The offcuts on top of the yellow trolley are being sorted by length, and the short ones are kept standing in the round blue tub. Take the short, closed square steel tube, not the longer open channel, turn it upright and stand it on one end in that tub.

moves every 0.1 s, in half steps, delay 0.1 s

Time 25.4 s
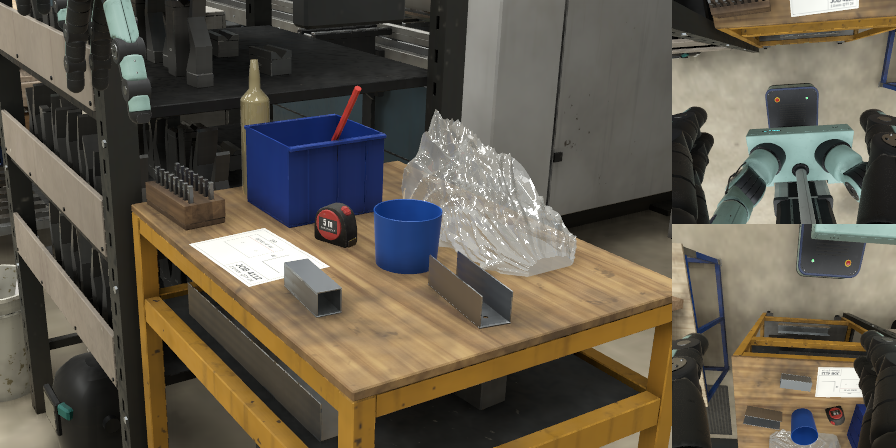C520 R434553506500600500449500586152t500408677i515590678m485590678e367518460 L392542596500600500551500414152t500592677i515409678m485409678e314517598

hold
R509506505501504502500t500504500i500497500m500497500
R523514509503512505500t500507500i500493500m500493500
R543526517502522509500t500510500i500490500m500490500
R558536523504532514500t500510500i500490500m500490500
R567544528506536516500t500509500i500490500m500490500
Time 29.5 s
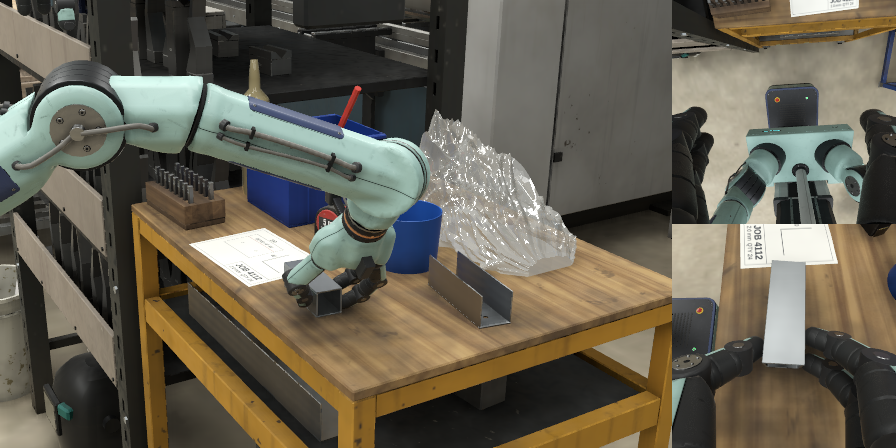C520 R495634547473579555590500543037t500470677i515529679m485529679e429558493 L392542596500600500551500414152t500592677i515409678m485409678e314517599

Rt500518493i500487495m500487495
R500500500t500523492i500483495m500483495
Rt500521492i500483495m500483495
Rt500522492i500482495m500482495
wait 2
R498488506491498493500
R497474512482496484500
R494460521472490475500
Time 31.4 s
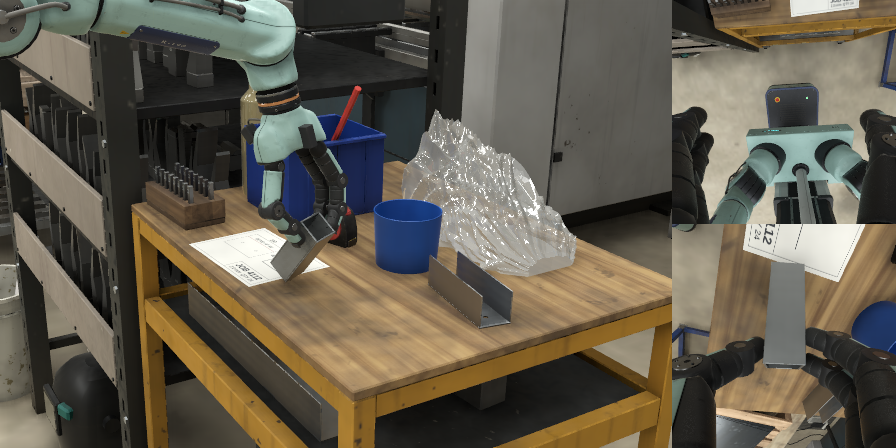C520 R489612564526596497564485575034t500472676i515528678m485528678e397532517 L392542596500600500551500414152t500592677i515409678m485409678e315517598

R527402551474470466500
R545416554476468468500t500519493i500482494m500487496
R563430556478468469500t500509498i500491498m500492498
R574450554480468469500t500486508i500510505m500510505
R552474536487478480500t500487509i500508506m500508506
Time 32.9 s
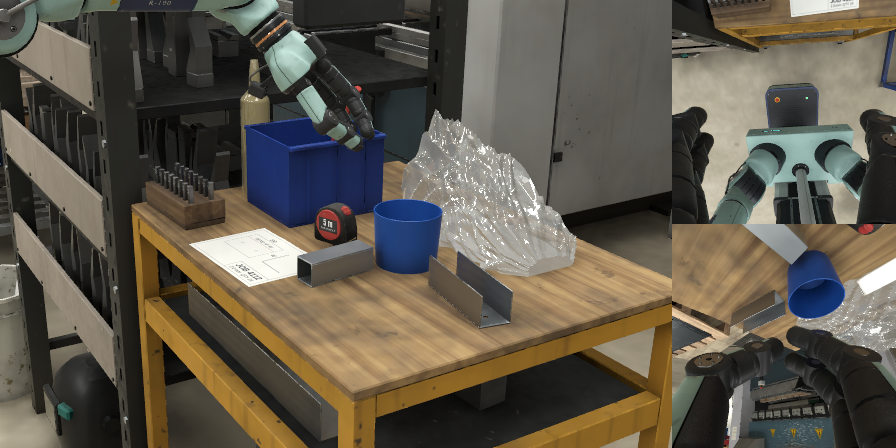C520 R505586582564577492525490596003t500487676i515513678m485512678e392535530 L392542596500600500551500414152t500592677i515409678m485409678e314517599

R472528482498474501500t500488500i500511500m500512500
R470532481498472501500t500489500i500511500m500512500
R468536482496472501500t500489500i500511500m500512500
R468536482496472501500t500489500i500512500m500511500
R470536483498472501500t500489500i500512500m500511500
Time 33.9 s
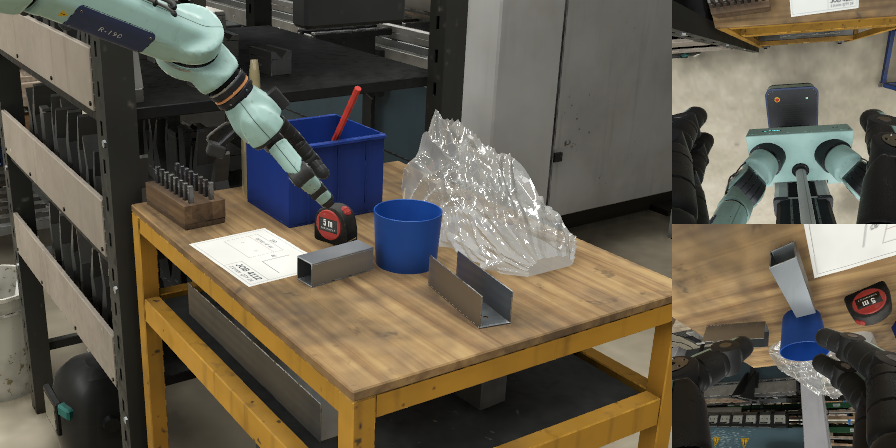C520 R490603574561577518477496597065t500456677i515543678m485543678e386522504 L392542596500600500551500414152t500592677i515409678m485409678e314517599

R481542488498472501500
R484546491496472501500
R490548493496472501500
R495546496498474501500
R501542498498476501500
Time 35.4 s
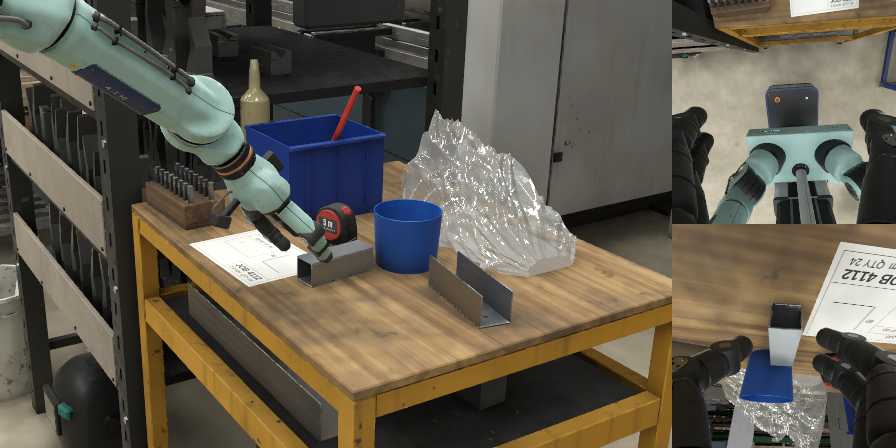C520 R486625572549579537440500580065t500456677i515543678m485543678e396526493 L392542596500600500551500414152t500592677i515409678m485409678e314517599

R512538510t500506500i500494500m500494500
R507526506t500507500i500493500m500493500
R505518504t500510500i500490500m500490500
R503510503t500511500i500489500m500489500
Rt500502500i500498500m500498500
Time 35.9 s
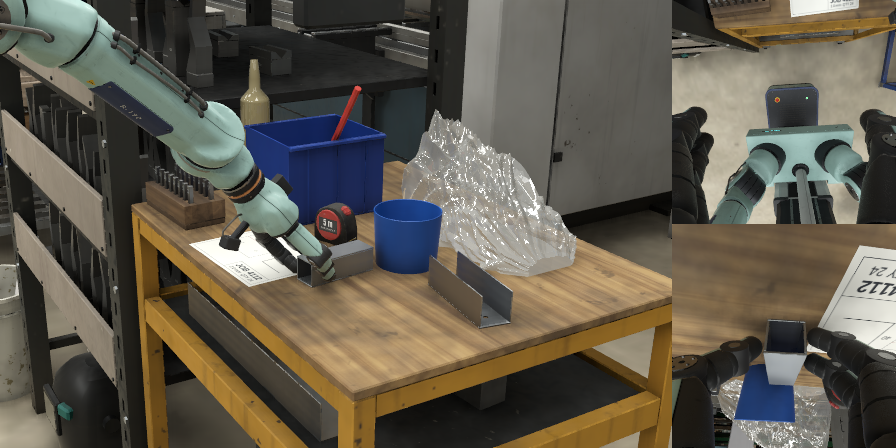C520 R489634574549579537440500580042t500467677i515531678m485531678e400529499 L392542596500600500551500414152t500592677i515409678m485409678e314517599

Rt500508497i500494498m500494498
Rt500516494i500488496m500488496
Rt500523492i500483495m500483495
Rt500521492m500484495
Rt500522492i500482495m500482495
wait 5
R500496500
hold
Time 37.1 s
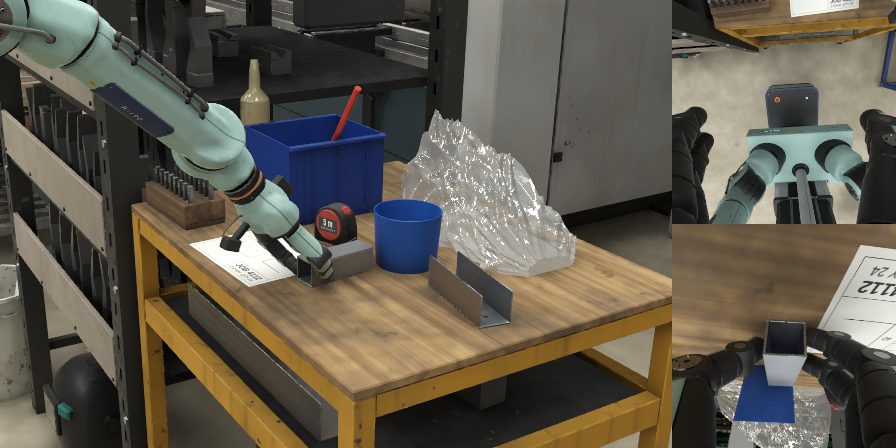C520 R490634574549579537440500580034t500472676i515528678m485528678e400529500 L392542596500600500551500414152t500592677i515409678m485409678e314517599

hold
hold
R496490501499504510500
R492480500498510520500
R492470500499518531500
R489464503502522538500
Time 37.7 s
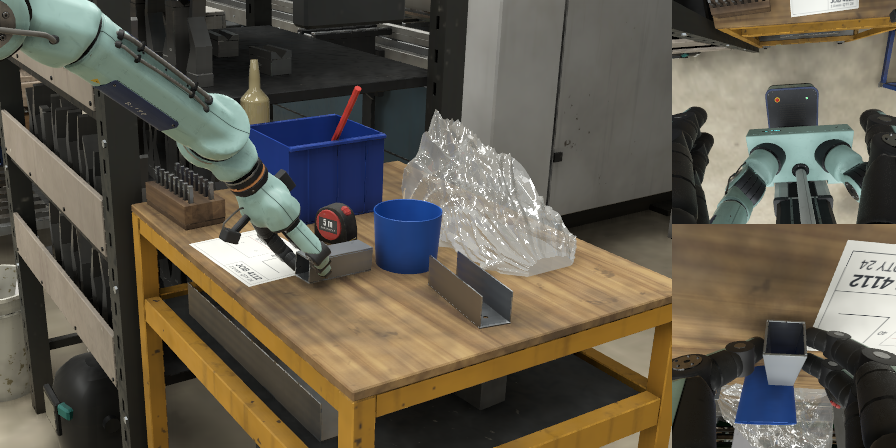C520 R489632574545582535443497582034t500472676i515528678m485528678e402530497 L392542596500600500551500414152t500592677i515409678m485409678e314517599

R491462504504526543500
R495464505506528543500
R499468504509530542500
R503472505512530539500
R507474504512532537500
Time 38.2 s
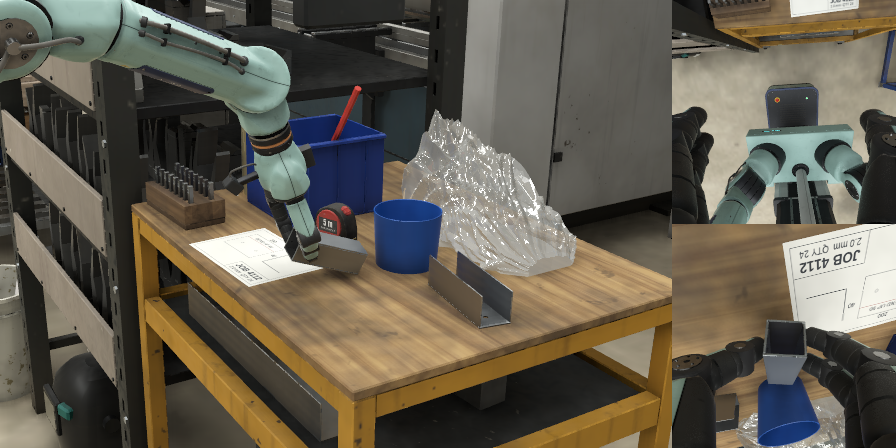C520 R486624575520593530469477592034t500472676i515528678m485528678e408534498 L392542596500600500551500414152t500592677i515409678m485409678e314517599

R510476503515534535500
R512480501515534535500
R515480500515534534500
R516480501516536532500
R517476499516538530500
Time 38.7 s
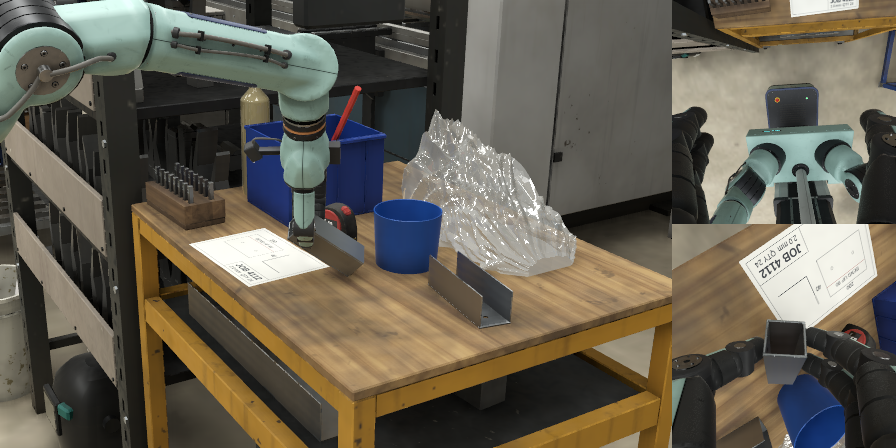C520 R488618576500592539507462592034t500472676i515528678m485528678e415542500 L392542596500600500551500414152t500592677i515409678m485409678e314517599

R518464497517538528500
R521446498518538526500
R523434498519538526500
R525428501519540526500
R526426503518540524500
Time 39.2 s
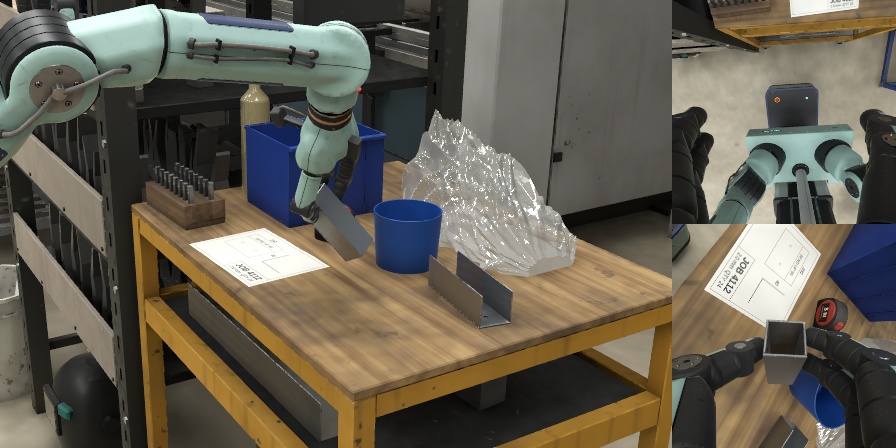C520 R493607576492584554548456576034t500472676i515528678m485528678e420546498 L392542596500600500551500414152t500592677i515409678m485409678e314517599

R528428504518540524500
R529432506519540522500
R531438507519542522500
R531446509519542522500
R532454511519542520500
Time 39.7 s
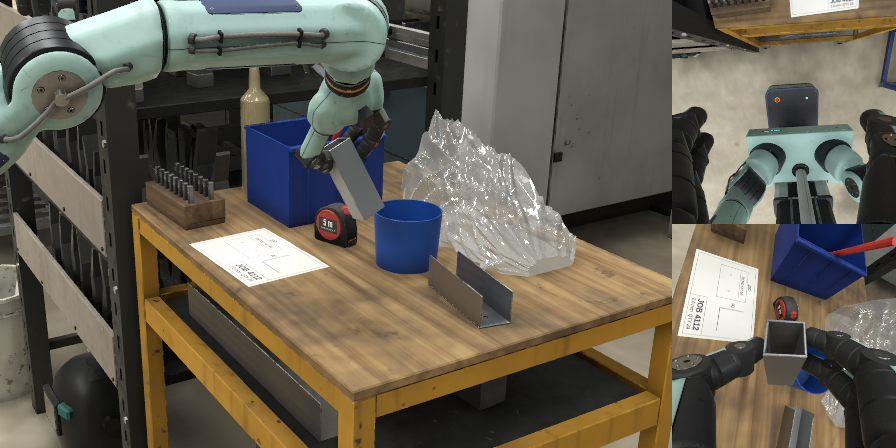C520 R501589578497573568581461545034t500472676i515528678m485528678e421547497 L392542596500600500551500414152t500592677i515409678m485409678e314517599

R534464514519542520500
R533472516519542520500
R532484518517544520500
R534492520518544518500
R535502523518544518500
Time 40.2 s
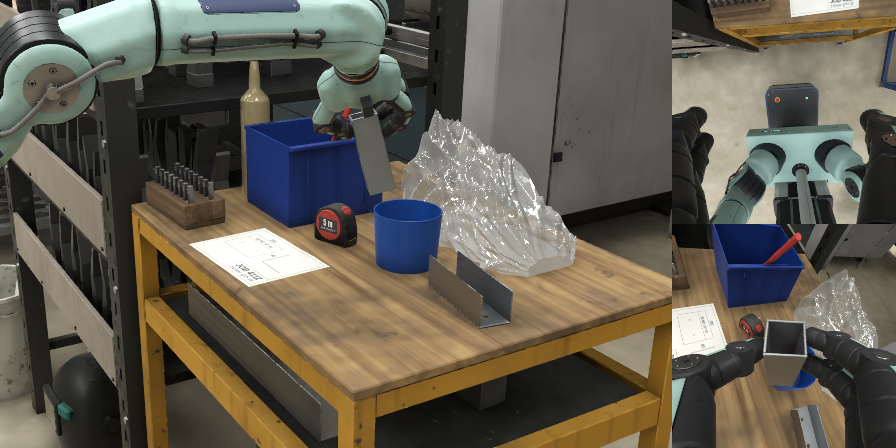C520 R509581582510563577596473509034t500472676i515528678m485528678e419545496 L392542596500600500551500414152t500592677i515409678m485409678e314517599

R535510524516544517500
R536520527516546517500
R533524528516544515500
R528524525513538512500e487492525
R521520521510528509500e490494526
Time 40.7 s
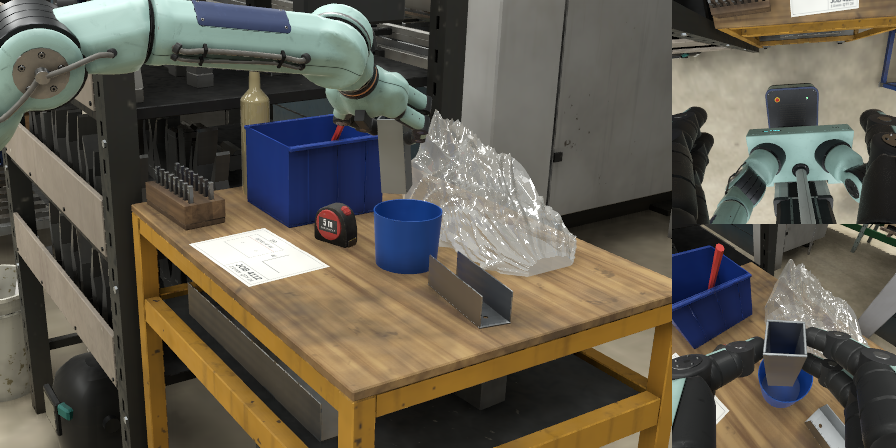C520 R519584588531555577594492468034t500472676i515528678m485528678e416542498 L392542596500600500551500414152t500592677i515409678m485409678e314517598

R511512513505516505500e494496515
Re497498503
hold
hold
hold
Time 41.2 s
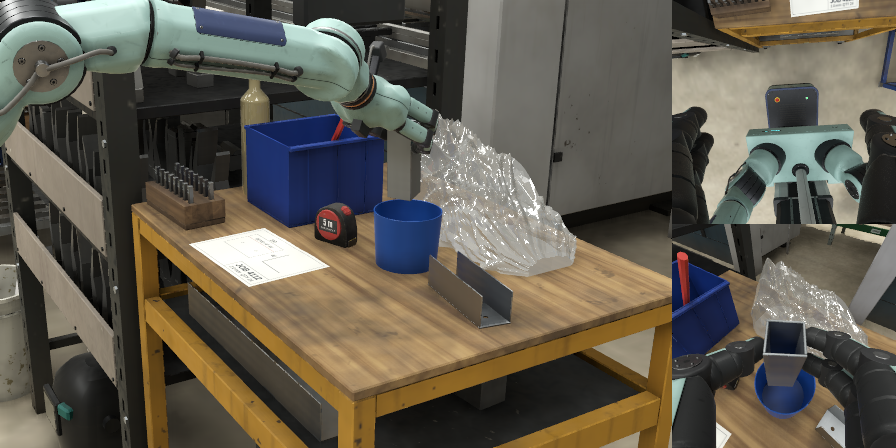C520 R523587592541553574588500452034t500472676i515528678m485528678e415542502 L392542596500600500551500414152t500592677i515409678m485409678e314517599

R501520502498500499500
R503544505496500501500t500521493i500482494m500482494
R504564509493500502500
R504570509493500504500
R502574509493500504500
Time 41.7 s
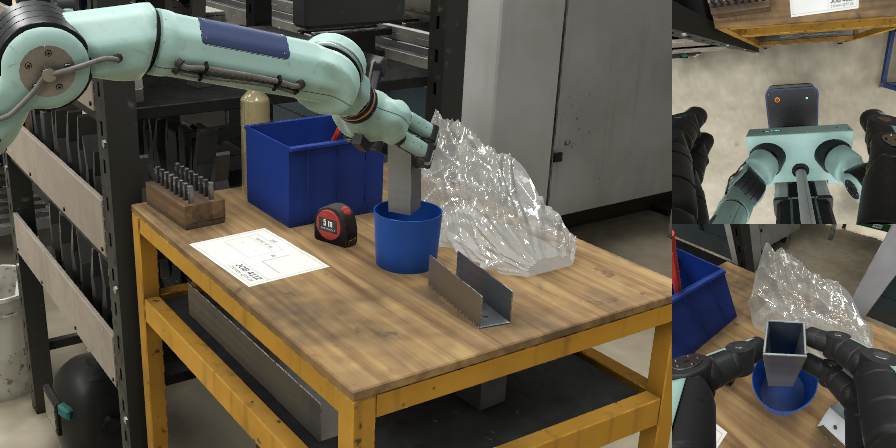C520 R524595593540556573588499452034t500472676i515528678m485528678e417544504 L392542596500600500551500414152t500592677i515409678m485409678e314517599

R502572507493500504500
R503560505
R502544501
R498526499498502499500
R498514499
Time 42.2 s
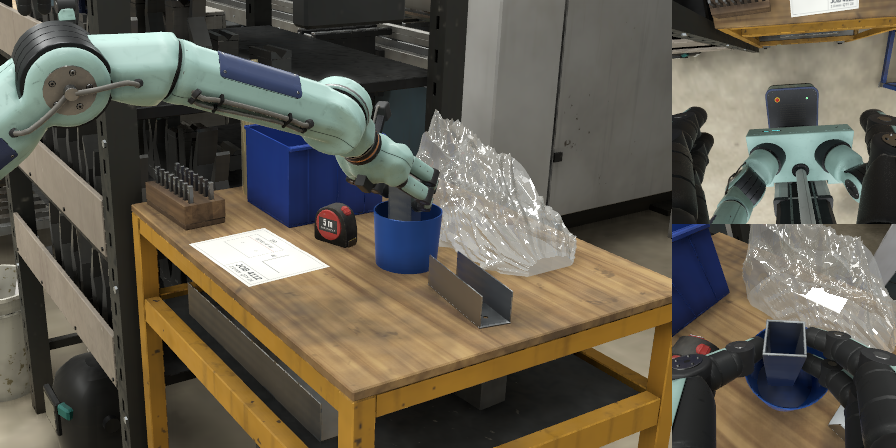C520 R525612594539560570588499452034t500472676i515528678m485528678e421549507 L392542596500600500551500414152t500592677i515409678m485409678e314517599

R498504499500500500500
R500500500
hold
hold
hold
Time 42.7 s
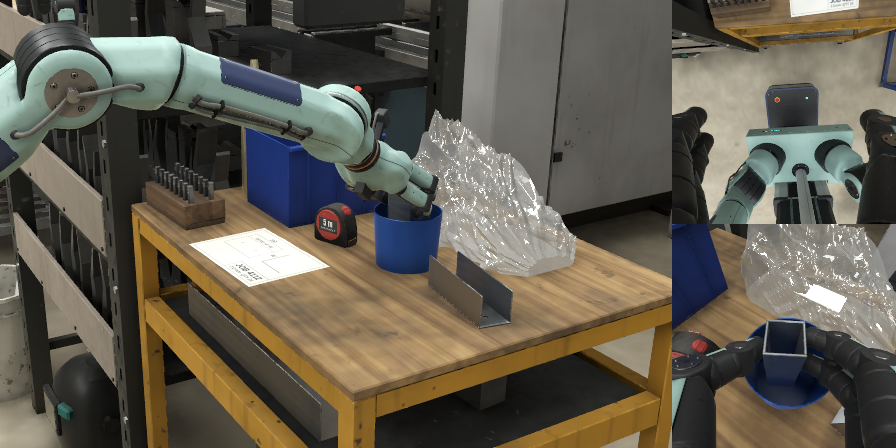C520 R525614594539561569587499451034t500472676i515528678m485528678e421550507 L392542596500600500551500414152t500592677i515409678m485409678e314517599

Rt500511497i500491497m500491497
R498498499t500499500i500499500m500499500
R498496499i500501500m500501500
R498492499
R497482495
R493470488t500501500
R484450475t500497500i500503500m500503500
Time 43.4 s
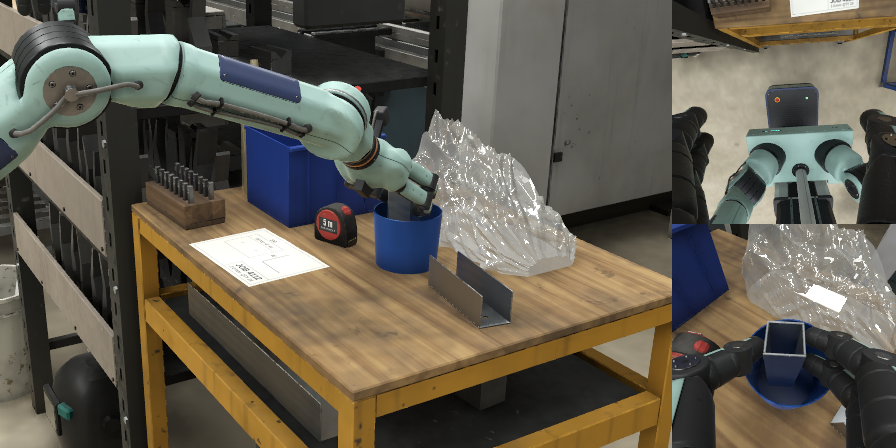C520 R524614594539561569587499451038t500469676i515530678m485530678e420549506 L392542596500600500551500414152t500592677i515409678m485409678e314517599

R478434462t500498500i500502500m500502500
R473428455t500495500i500505500m500505500
R472430452t500493500i500507500m500507500
R473434451t500490500i500510500m500510500
R471436450t500489500i500511500m500511500
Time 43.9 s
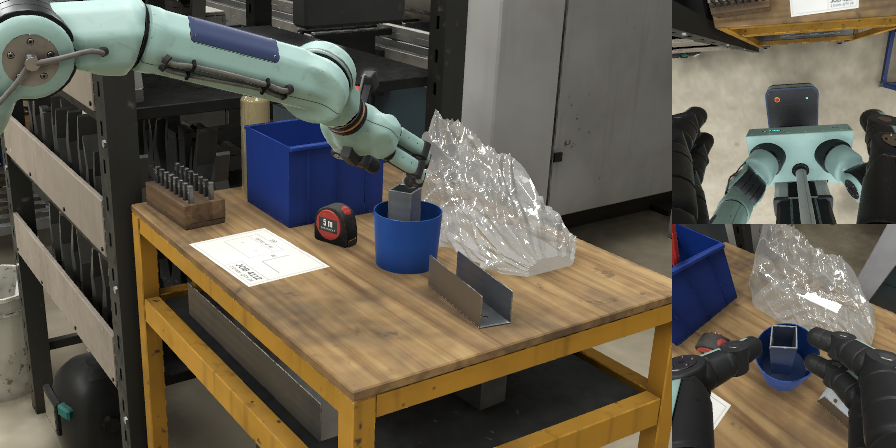C520 R519597584539560569587499451048t500464676i515535678m485535678e412539499 L392542596500600500551500414152t500592677i515409678m485409678e314517599

R473444455t500488500i500512500m500511500
R479456463t500488500i500512500m500511500
R489476480m500508500
hold
R500500500
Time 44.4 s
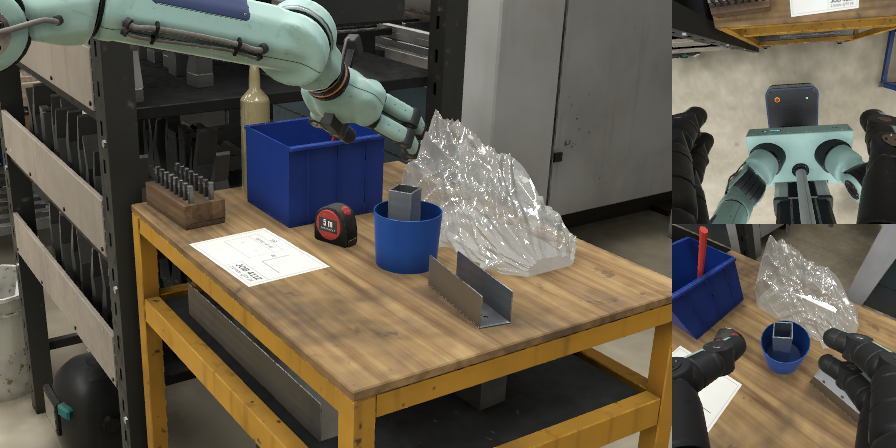C520 R513584574539560569587499451081t500447676i515551678m485551678e405531491 L392542596500600500551500414152t500592677i515409678m485409678e314517599

hold
hold
hold
hold
hold
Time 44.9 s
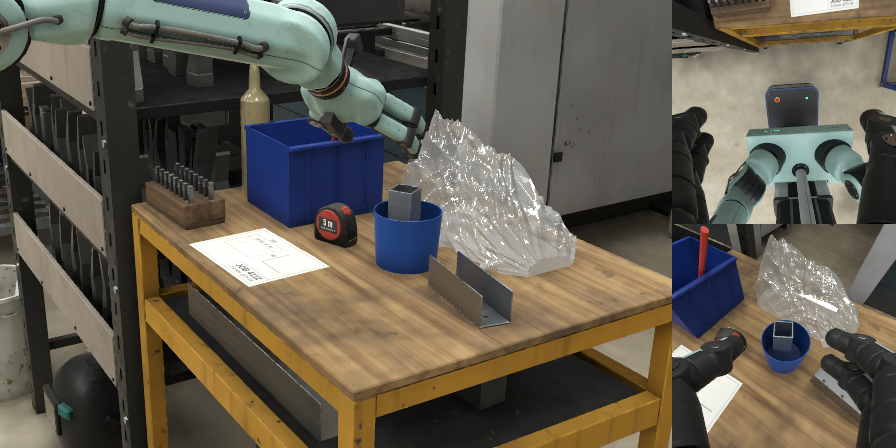C520 R513584574539561569587499451084t500446676i515553678m485552678e405531491 L392542596500600500551500414152t500592677i515409678m485409678e314517599

hold
hold
hold
hold
hold
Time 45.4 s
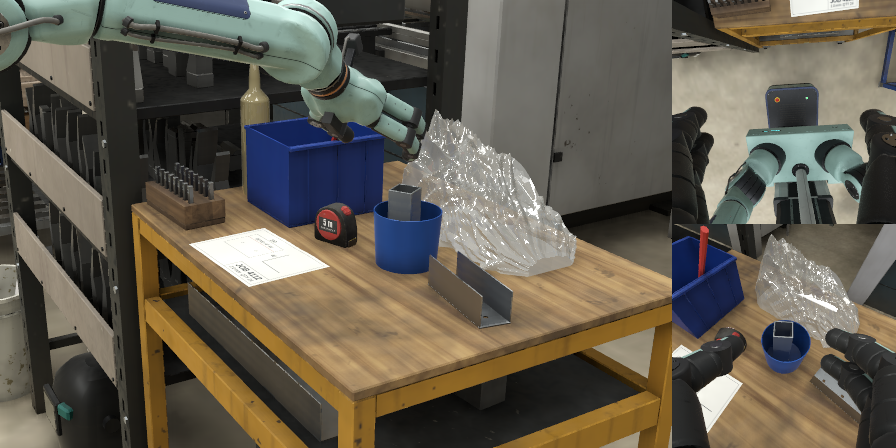C520 R513584574539561569587499451084t500446676i515553678m485552678e405532491 L392542596500600500551500414152t500592677i515409678m485409678e314517599

done
